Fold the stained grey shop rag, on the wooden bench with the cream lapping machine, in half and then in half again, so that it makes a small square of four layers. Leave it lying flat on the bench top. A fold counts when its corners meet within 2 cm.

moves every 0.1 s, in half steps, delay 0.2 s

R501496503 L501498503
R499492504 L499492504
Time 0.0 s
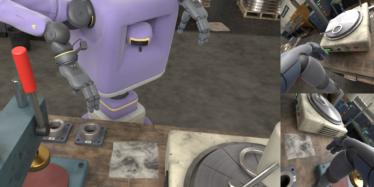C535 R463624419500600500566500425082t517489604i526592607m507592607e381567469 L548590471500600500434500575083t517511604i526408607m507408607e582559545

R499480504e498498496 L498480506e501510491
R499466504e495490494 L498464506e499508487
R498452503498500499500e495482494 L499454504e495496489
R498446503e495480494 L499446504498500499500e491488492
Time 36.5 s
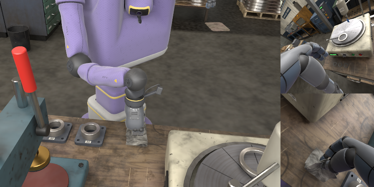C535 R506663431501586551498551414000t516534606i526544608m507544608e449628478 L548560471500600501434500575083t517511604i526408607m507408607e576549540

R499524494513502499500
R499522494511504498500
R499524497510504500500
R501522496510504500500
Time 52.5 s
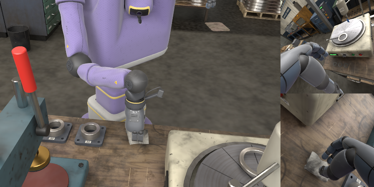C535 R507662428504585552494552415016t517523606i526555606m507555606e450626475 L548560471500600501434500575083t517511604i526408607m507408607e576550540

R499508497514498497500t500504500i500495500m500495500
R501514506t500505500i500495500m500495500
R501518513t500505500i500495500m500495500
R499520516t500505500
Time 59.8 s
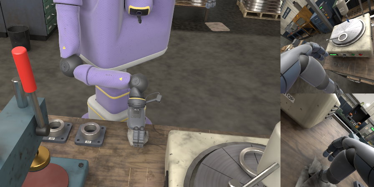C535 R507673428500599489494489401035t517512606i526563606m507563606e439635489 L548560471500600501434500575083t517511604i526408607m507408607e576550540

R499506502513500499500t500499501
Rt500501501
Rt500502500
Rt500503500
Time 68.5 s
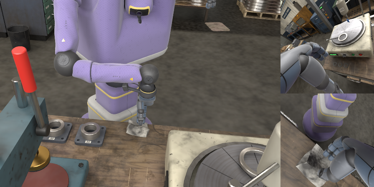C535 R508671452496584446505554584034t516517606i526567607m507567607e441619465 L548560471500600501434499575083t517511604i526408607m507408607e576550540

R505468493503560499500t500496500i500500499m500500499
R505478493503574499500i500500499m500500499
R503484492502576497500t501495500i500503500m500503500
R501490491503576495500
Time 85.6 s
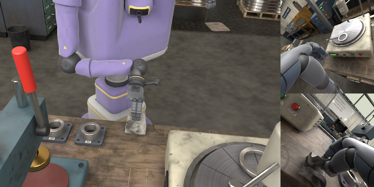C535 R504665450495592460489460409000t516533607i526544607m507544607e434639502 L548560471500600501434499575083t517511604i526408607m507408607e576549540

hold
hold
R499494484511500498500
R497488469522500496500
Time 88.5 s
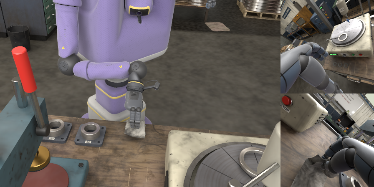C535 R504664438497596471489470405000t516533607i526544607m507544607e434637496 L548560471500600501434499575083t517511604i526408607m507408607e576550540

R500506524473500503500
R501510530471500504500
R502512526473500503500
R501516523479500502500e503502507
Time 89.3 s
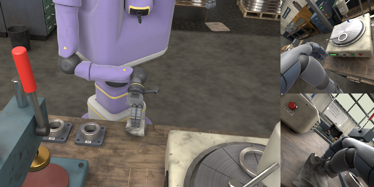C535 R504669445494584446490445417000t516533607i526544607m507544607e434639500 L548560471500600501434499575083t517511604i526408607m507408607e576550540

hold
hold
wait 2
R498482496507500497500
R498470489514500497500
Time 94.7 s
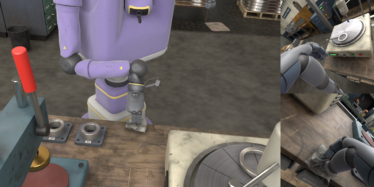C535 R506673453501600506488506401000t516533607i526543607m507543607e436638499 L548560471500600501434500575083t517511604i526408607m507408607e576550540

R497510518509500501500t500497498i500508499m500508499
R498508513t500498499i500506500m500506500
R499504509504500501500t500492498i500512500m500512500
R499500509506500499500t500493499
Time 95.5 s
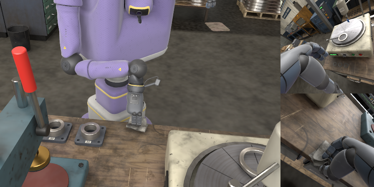C535 R506674456503598520489520403018t516524605i526557605m507557605e437638498 L548560471500600501434500575083t517511604i526408607m507408607e576550540

R498502506504500501500i500510501m500510501
R498502506504502501500t500495500i500510501m500510501
R498502506506502499500
hold
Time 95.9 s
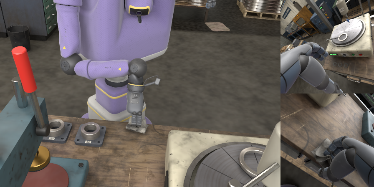C535 R506673457503597523489523403033t516518606i526567605m507567605e436638497 L548560471500600501434500575083t517511604i526408607m507408607e576550540

R498504503504500501500i500504501m500504501
Ri500502501m500502501
Ri500501501m500501501
Ri500500501m500500501
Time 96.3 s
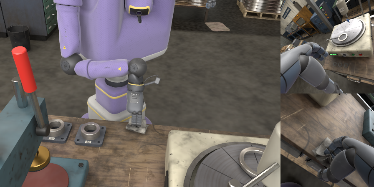C535 R506673458504597525489526404039t516515606i526571606m507571606e437638497 L548560471500600501434499575083t517511604i526408607m507408607e576550540

Rt501502500i500498501m500498501
R498506499499500502500i500496501m500496501
R497508493496500502500t500504500i500496500m500496500
R497508491493500503500i500495500m500495500
R496506488493500503500t500504500i500495500m500495500
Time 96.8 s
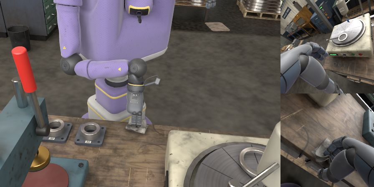C535 R506673457503597524489524404034t517517606i526566606m507566606e437638497 L548560471500600501434499575083t517511604i526408607m507408607e576550540

R496506488494500501500t500504500i500496501m500496501
R496506488494500501500t500504500i500497501m500497501
R495504487493502503500t500504500i500497501m500497501
R496504485493502503500t500503499i500499500m500501500
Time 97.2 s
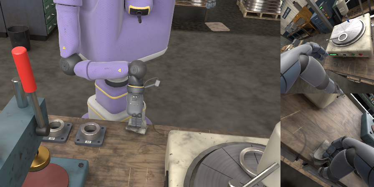C535 R506674454503598520489520403021t517521606i526558606m507558606e436637496 L548560471500600501434499575083t517511604i526408607m507408607e576550540

R497504486493500500500t501514496i500493497m500497499
R497504486493500500500t500504500i500497501m500497501
R496504485493500503500i500498502
R496502485493500503500t500499502i500500502m500500502
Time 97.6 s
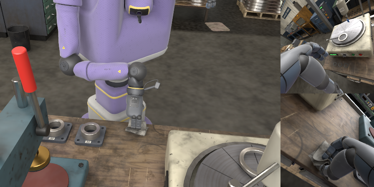C535 R506674450502599515489515402008t517529604i526552604m507552604e436637495 L548560471500600501434499575083t517511604i526408607m507408607e576550540

R495502482492500502500t500502501i500498502m500498502
R496504481492502502500t500504500i500498501m500498501
R498504489483502503500t500505500i500498501m500498501
R498502499472500505500t500506500i500497501m500497501
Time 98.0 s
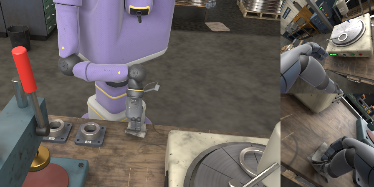C535 R505674446501600509489510401002t517529606i526547605m507547605e436637493 L548560471500600501434500575083t517511604i526408607m507408607e576549540

R498502506468500504500
R497504508471500504500t500500499i500505501m500505501
R498504503i500507500m500507500
R498506499500500500500t500499498i500507499m500507499
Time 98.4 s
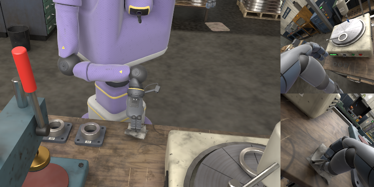C535 R505674445499600490488490401000t517531607i526545607m507545607e435637495 L548560471500600501434500575083t517511604i526408607m507408607e576550540

R498504496508500498500t500495499i500507499m500506499
R497502498507500500500i500506500m500503500
R497502498t500494501m500502501
Rt500496501m500502501
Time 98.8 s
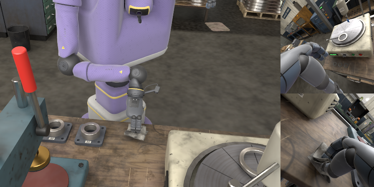C535 R505675445499600490489490401006t517531604i526552606m507552606e434637495 L548560471500600501434499575083t517511604i526408607m507408607e576550540

Rt500504499i500497499m500499500
Rt501512497i500492497m500496499
Rt502517494i500488495m500494498
Rt501513495i500490496
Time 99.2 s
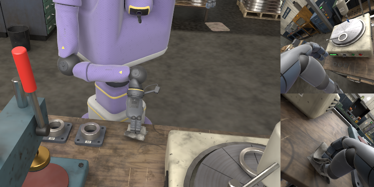C535 R505675444499600491489491401007t517531604i526553606m507553606e435637495 L548560471500600501434499575083t517511604i526408607m507408607e576550540

Rt501508497i500493497
Rt500505498i500495498m500499500
Rt500503499i500496499
R498500499503502499500t500499501i500499500m500501501
R497500498t499491502i500505501m500505501
R498500496504500501500t499488502i500507501m500507501
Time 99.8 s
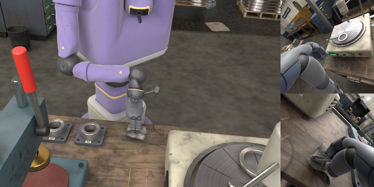C535 R505675444499600491489491401000t518536603i526550605m507550605e435637495 L548560471500600501434500575083t517511604i526408607m507408607e576549540

R498500496t499488502i500508502m500508502
Rt500489502i500507502m500507502
Rt500490501m500503501
Rt500491501i500504501
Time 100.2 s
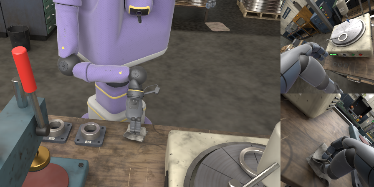C535 R505675443499600494488494401012t517528605i526555606m507555606e435637494 L548560471500600501434499575083t517511604i526408607m507408607e576549540

Rt500491501
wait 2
Rt499494501
Rt499500500i500499500m500499500
R498502503504500501500t500506499i500496499m500498499
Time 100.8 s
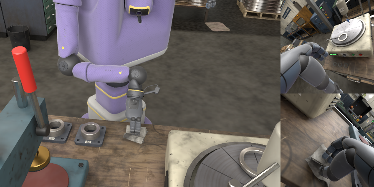C535 R505674443499600494488494401020t517522605i526558606m507558606e435637494 L548560471500600501434499575083t517511604i526408607m507408607e576550540

R499502502516500499500t501510498i500493498m500496499
R499500502521500498500i500494498m500497499
R499498502521500498500t500502499i500499499m500501500
R499498504518500498500t499492501i500507501m500507501
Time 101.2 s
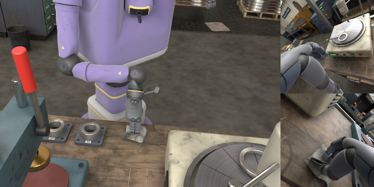C535 R505674443500600501488501401011t517528604i526554605m507554605e435636493 L548560471500600501434499575083t517511604i526408607m507408607e576550540

R500498507516500499500t499488502i500509502m500509502
R500496507516500499500t499488502i500511502m500511502
R499496504514500497500t500492501i500511501m500511501
R499496504511500498500t500494500i500512501m500512501
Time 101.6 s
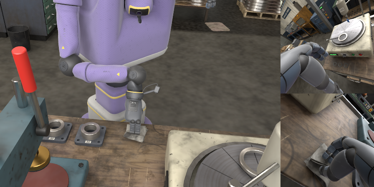C535 R505674444502599514489514402021t517522605i526558606m507558606e437636492 L548560471500600501434500575083t517511604i526408607m507408607e576549540

R498492506509500501500
R498488503506504502500i500508501m500508501e505496489
R497484498503508499500i500504500m500503500
R493478493500514500500i500501500m500497500
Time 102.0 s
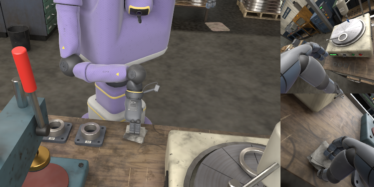C535 R505672445502598522488522403039t517515605i526569607m507569607e438636491 L548560471500600501434499575083t517511604i526408607m507408607e576550540

R490476490500520500500i500496499
R491480492500518500500i500495500m500495500
R495488497
R498494499
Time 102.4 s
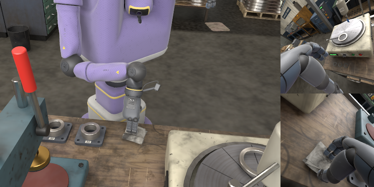C535 R503669443505597522477523405039t517514605i526569607m507569607e439635490 L548560471500600501434499575083t517511604i526408607m507408607e576549540

hold
hold
R483494500507506497500
R466492496513512495500
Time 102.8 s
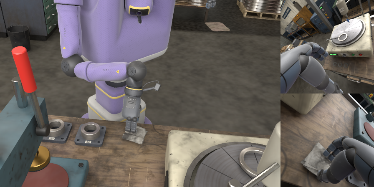C535 R503668442506597522475523406037t517514605i526567607m507567607e439635490 L548560471500600501434500575083t517511604i526408607m507408607e576549540

R460494494516512494500
R464500499516510494500
R477504501512508496500
R491508503
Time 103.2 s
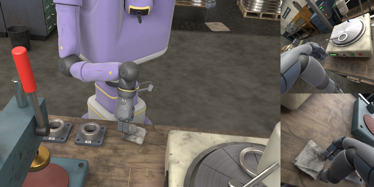C535 R497667441511594531469533411037t517514605i526566607m507566607e437635490 L548560471500600501434499575083t517511604i526408607m507408607e576549540

R500510507503500499500
R505510511
R504508512
R502508511
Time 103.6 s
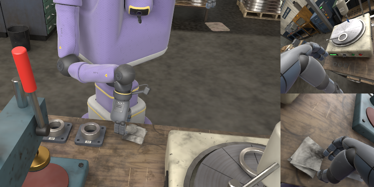C535 R495669442513593535468538413037t517514605i526566607m507566607e435636491 L548560471500600501434499575083t517511604i526408607m507408607e576550540

R503508509
R503506507
R501502506
hold
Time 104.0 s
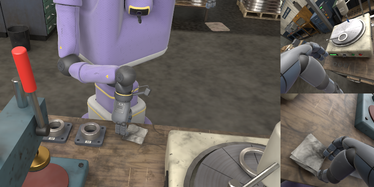C535 R496672444513593535468538413037t517514605i526566607m507566607e435636493 L548560471500600501434499575083t517511604i526408607m507408607e576550540

R499494504
R499484504
R501472506496500502500
R502466504493500503500
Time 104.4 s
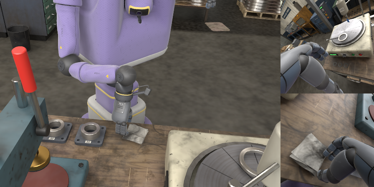C535 R496671444513593535468537413036t517514605i526566607m507566607e435636493 L548560471500600501434499575083t517511604i526408607m507408607e576550540

R501476503
R501490503
hold
hold
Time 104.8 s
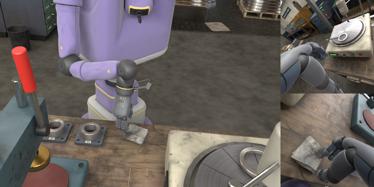C535 R496666445512594532468534412037t517514605i526566607m507566607e436636492 L548560471500600501434499575083t517511604i526408607m507408607e576550540

R507464500494494501500t500491500i500509500m500509500
R514432500489488502500t500494500i500506500m500506500
R514432500488488504500t500486500i500514500m500514500
R511446502491492503500
R512448501492492502500e538502509
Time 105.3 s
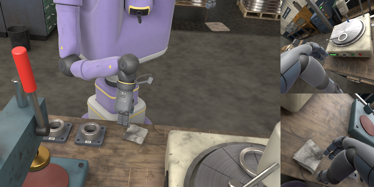C535 R497659444510595529471531409047t517509606i526572607m507572607e437635490 L548560471500600501434499575083t517511604i526408607m507408607e576550540

R510444500489490502500t500493500i500506500m500506500e582514561
R508432503485488504500t500493500i500506500m500506500e597510574
R505422506481486506500t500491499i500510500m500510500e581498551
R507418505479484505500t500493498e566490528
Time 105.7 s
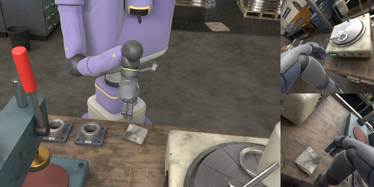C535 R500648444507597522478523405068t516499606i526582607m507582607e447636494 L548560470500600501434499575083t517511604i526408607m507408607e576550540

R505432503485486504500e549488514
R502466501e524492504
R499490502497498501500
hold
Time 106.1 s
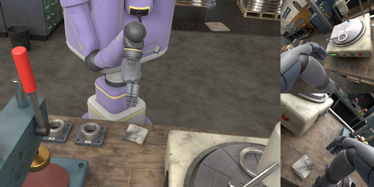C535 R501632444501600510488510401082t516490604i526591607m507591607e461635502 L548560471500600501434499575083t517511604i526408607m507408607e576550540

hold
hold
hold
hold
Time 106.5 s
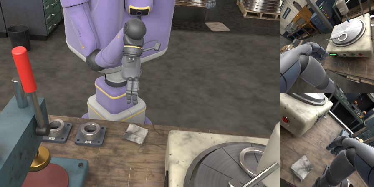C535 R501631444501600509488509401082t516489604i526592607m507592607e462634502 L548560471500600501434499575083t517511604i526408607m507408607e576550540

hold
hold
hold
hold
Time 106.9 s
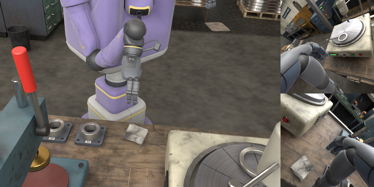C535 R501631444501600509488509401082t516489604i526592607m507592607e462634502 L548560471500600501434499575083t517511604i526408607m507408607e576550540

hold
hold
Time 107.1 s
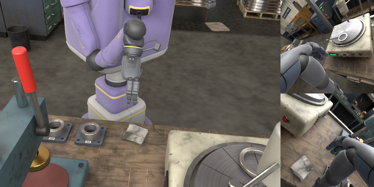C535 R501631444501600509488509401082t516489604i526592607m507592607e462634502 L548560471500600501434499575083t517511604i526408607m507408607e576550540

hold
hold
hold
hold
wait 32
done
